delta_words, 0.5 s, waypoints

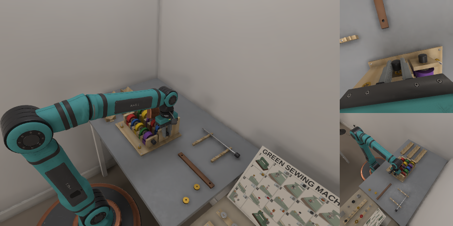R 29 733 778, 5 100 -8, -79 0 -61, 22. Camera 811, 4 61 79, 100 -6 0

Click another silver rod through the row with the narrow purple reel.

R left 8 away 10 tipaway 0 close 10
